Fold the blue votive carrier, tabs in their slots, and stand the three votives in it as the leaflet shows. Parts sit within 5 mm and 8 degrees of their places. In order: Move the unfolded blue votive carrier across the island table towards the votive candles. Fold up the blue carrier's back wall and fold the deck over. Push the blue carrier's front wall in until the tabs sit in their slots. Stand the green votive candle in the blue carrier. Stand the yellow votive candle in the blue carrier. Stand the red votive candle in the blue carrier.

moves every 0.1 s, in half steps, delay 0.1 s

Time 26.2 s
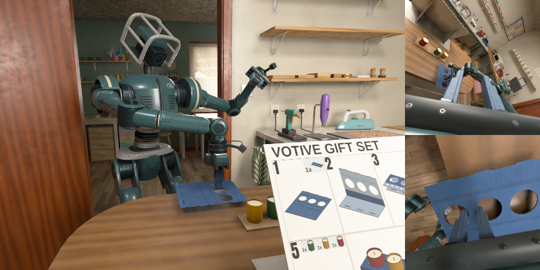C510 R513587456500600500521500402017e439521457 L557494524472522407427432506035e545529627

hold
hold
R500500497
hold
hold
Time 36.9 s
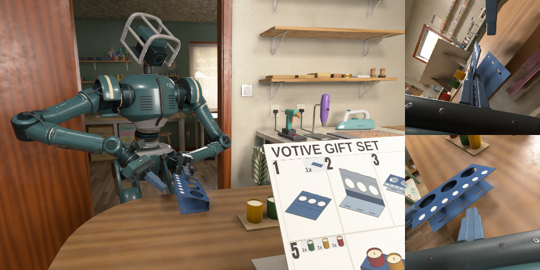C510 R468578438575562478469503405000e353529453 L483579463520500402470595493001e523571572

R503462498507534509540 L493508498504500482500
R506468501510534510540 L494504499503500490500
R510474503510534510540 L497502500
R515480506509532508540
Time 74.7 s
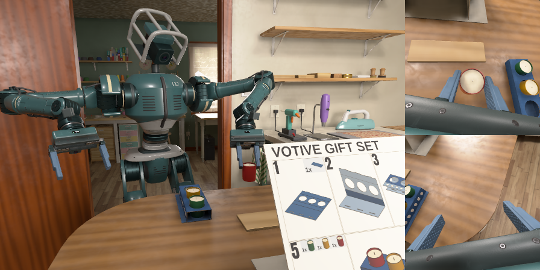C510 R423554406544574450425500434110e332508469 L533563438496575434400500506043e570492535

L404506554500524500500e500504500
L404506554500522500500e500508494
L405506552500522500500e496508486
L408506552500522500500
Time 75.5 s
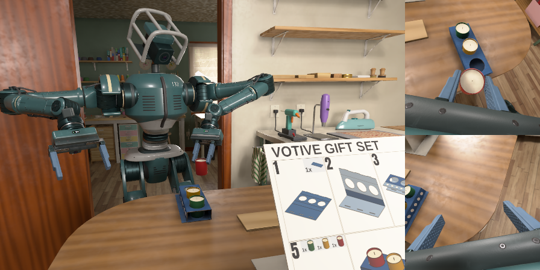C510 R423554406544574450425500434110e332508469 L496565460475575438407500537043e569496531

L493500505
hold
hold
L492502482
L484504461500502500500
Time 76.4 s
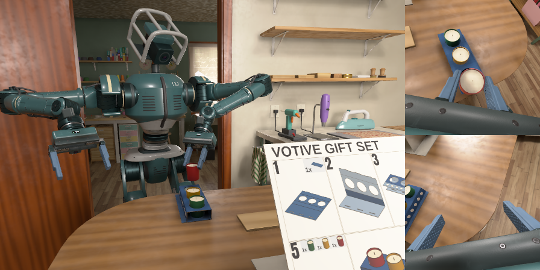C510 R423554406544574450425500434110e332509469 L489567449474575439408500540043e563496519

L498536490
L501528499
L499516501
hold
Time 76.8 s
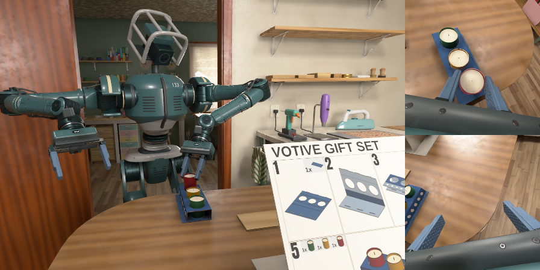C510 R423554406544574450425500434110e332509469 L487575446473575439408499540043e561503515

L500500500
hold
L500502500
L500512500
L500522500
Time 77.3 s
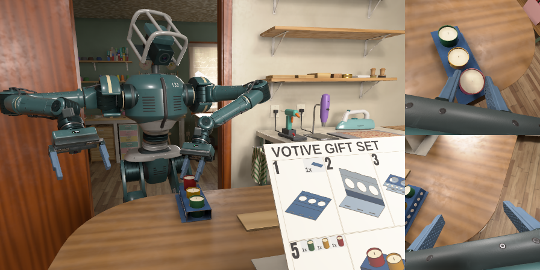C510 R423554406544574450425500434110e332509469 L487576446473575439408499540043e561503515

L501528501e497516495
L501526501
L500516500
L500506500501500499514
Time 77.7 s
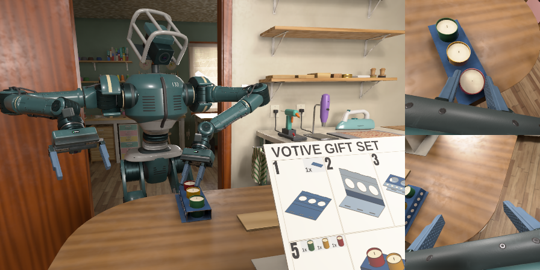C510 R423554406544574450425500434110e332509469 L487581446473574439408500540043e560507514

L500506500501500499513
hold
hold
L501496501
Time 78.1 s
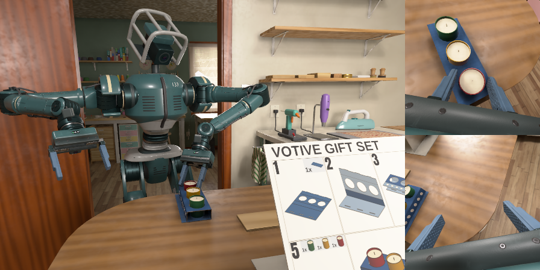C510 R423555406544574450425500434110e332509469 L487582446473575439408500540056e560507514

L503480505
L505460512500500500508
L508434524e514450523
L512416532500500500540e518430534
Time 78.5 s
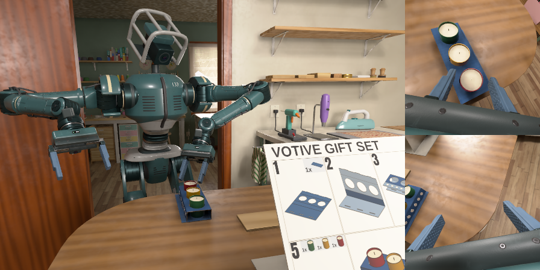C510 R423554406544574450425500434110e332509469 L488577447473575439408500540061e561504516

L515408537500500500540e522426547
L516412539500500500537e518432551
L513430533e511444545
L510452525e511466536
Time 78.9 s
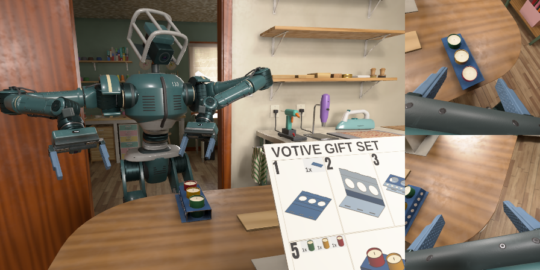C510 R423554406544574450425500434110e332508469 L491556456474574439408500540095e565490525

L505476512e505484518
hold
hold
hold
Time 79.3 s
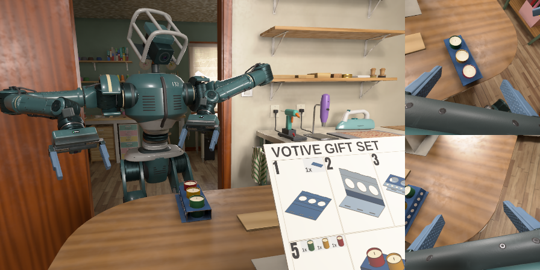C510 R423554406544574450425500434110e332508469 L492552458474575439408500540110e567485530

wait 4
L500498500
hold
hold
hold
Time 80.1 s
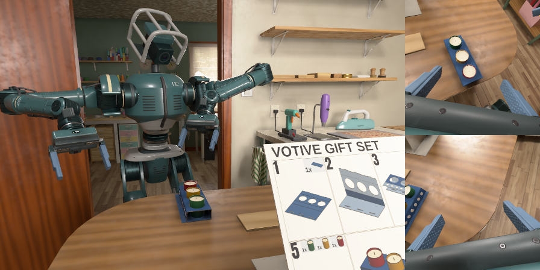C510 R423554406544574450425500434110e332508469 L492552458474575439408500540110e566485530

hold
hold
hold
hold
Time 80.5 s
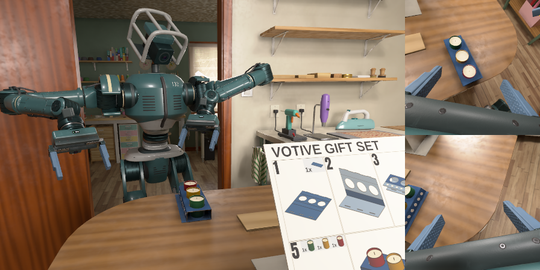C510 R423554406544574450425500434110e332508469 L492552458474575439408500540110e566485530

hold
hold
hold
hold
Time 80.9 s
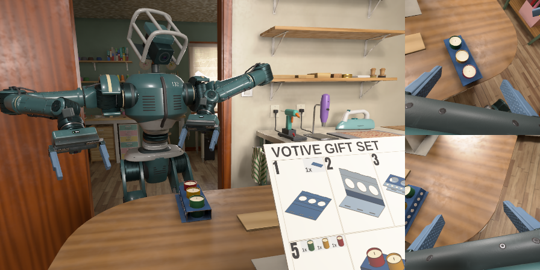C510 R423554406544574450425500434110e332508469 L492552458474575439408500540110e566485530

done
